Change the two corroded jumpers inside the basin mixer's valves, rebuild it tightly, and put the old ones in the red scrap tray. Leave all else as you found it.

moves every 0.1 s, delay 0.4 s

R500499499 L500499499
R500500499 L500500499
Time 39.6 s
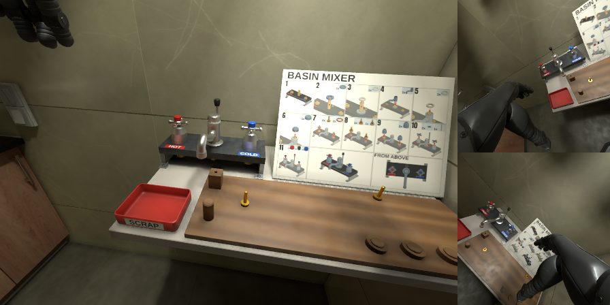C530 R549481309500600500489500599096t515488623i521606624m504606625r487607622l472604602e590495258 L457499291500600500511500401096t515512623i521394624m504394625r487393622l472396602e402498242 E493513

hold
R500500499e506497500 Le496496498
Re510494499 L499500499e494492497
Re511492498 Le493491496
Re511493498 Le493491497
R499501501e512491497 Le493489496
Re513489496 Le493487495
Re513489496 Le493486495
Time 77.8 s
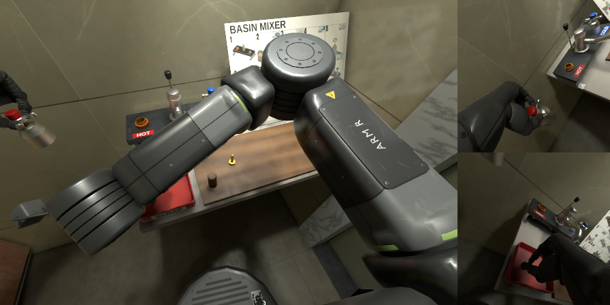C551 R455600299499600506484494599000t516538624i517554625m506545563r490543556l478542551e524539316 L393565324500600500490500400009t515471624i515439625m506455563r490457556l478458551e364540230 E489546

R501503500t500504499i500496499
Rt500499500i500501500
R501501499t500499500i500501500
Rt500498500i500502500
Rt500498500i500502500
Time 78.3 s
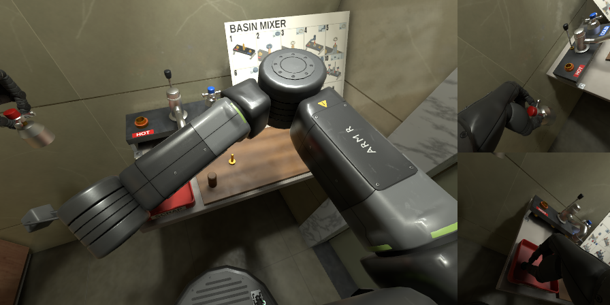C551 R455603299499600506484494599000t516538624i517555625m506545563r490543556l478542551e524543317 L393564324500600500490500400009t515471624i515439625m506455563r490457556l478458551e364540230 E489546

Rt500495500i499505500m500500502r500499501l500499501 Lt503482494i503518493
Ri499505500r500499502
Rm500499507r500498506l501498505
Ri499502500m500499504r500499504l501499504
R501497499m500498505r500497504l501498504
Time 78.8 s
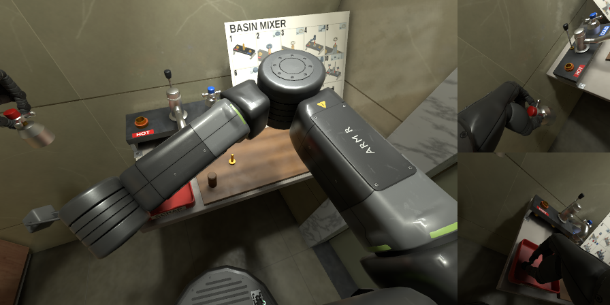C551 R455604299499600506484494599002t516534624i517558625m506545563r490543556l478541551e523543317 L393565324500600500490500400009t515471624i515439625m506455563r490457556l478458551e364540230 E489546

R501489499t499500500m500499504r500499505l500500504
R502479500
R506470501
R511467503m500501502l501500501e512473499
R524475509r500500501e524470501
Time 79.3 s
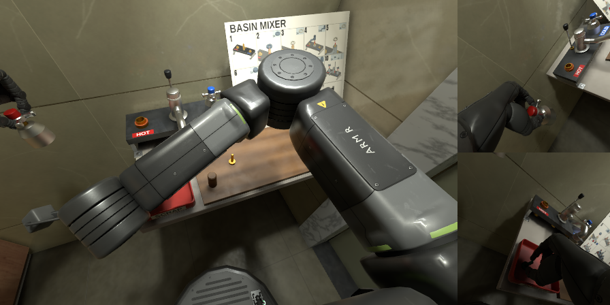C551 R455602299499600505484494599006t516531624i516562626m506542570r490540563l479539557e524542316 L393565324500600500490500400009t516470624i515439625m506455563r490457556l478458551e364540230 E489546

R536486514m500501502e537469502
R545495517e547479505
R548497518
R549499518
R548500519
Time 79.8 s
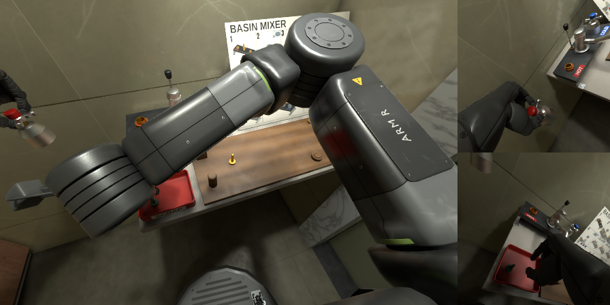C551 R465589302499600506484494599006t515531624i516562626m506543574r490540566l479539559e535529317 L394564324500600500490500400009t516470624i515439625m506455563r490457556l478458551e364540231 E489546

R546499522
R543500526
R537501530 Lt500482494
R530502531
R520502527e529513494
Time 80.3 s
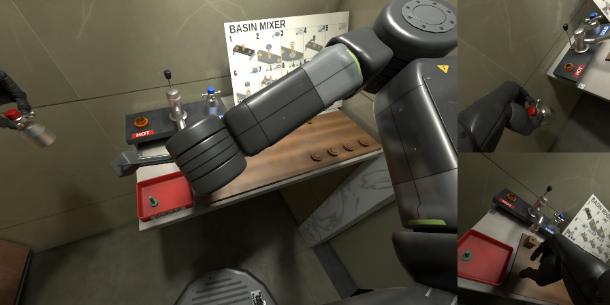C551 R489589313499600506484494599007t515531624i516562626m506544574r490540566l479539559e565528318 L393565324500600500490500400009t516470624i515439625m506455563r490457556l478458551e364540230 E489546

R512501519
R506500510
hold
hold
hold
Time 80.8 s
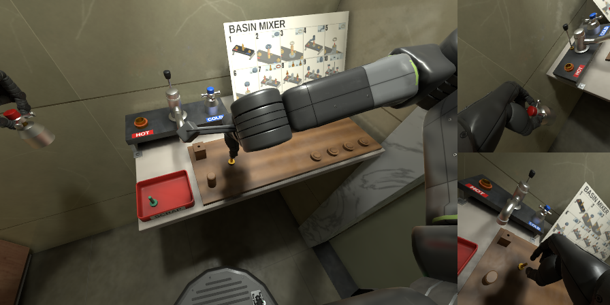C551 R503591328499600506484494599007t515531624i516562626m506544574r490540566l479539559e585534314 L393565324500600500490500400009t515470623i515438625m506455563r490457556l478458551e363540230 E489546

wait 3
R500503499
R499508500
R499514500
R501516499
R501516499
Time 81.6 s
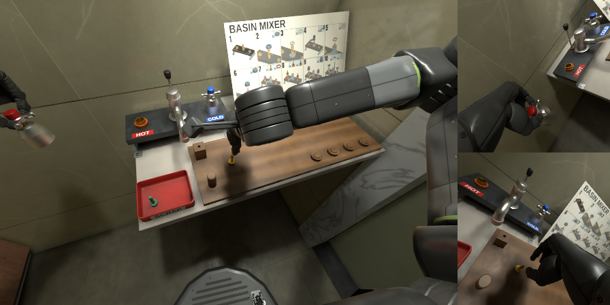C551 R503591329499600506484494599007t515531624i516562626m506544574r490540566l479539559e586534314 L393565324500600500490500400009t515470623i515438625m506455563r490457556l478458551e363540230 E489546

R501513499t500503500i500497500
R501510499t500505500i500495500
R501506499i500495500
Rt500504500i500494500
R502500499t500504500i501494500
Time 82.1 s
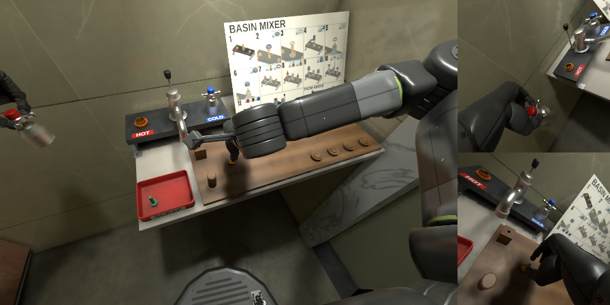C551 R502599329499600506484494599006t515532624i516562626m506544574r490540566l479539559e584539316 L393565324500600500490500400009t515470623i515438625m506455563r490457556l478458551e363540230 E489546

Rt500504500i501494500
Rt501503499i501496498
Rt501507497i501492496m500500498r500500498l500500499
Rt501512496i502488495m500500497r500500497l500500497
Rt501512496i502489496m500500497
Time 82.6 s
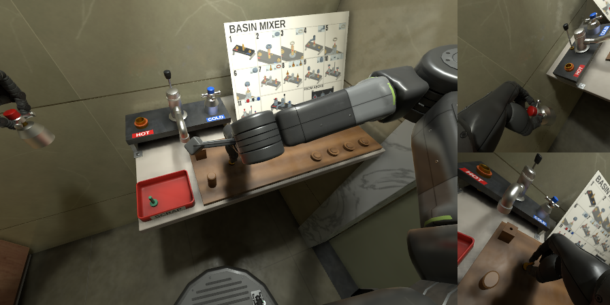C551 R502601329499600506484494599000t515537625i516556627m506544574r490540566l479539559e584540316 L393565324500600500490500400009t515470623i515438625m506455563r490457556l478458551e363540230 E489546

Rm500500497r500500497l501500497
Rm500500497r500500497
Rm500500497l501501498
R501497500m500500497r500500497l500500498
R501489499
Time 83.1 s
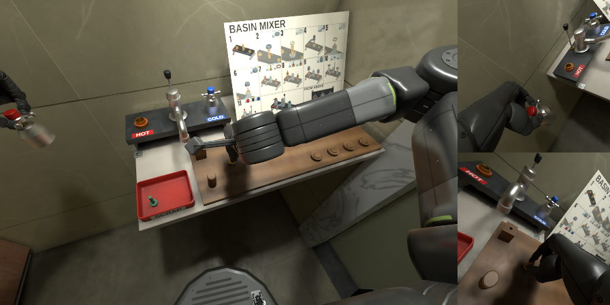C551 R503601329499600506484494599000t515538624i517555626m506544571r490540563l479539556e584540316 L393565324500600500490500400009t515470623i515438625m506455563r490457556l478458551e363540230 E489546

R501478499m500500497r500501497l500500498
R501464499
R501454500m500500497l500501498
R501447500t502511496r499501498
R499448500
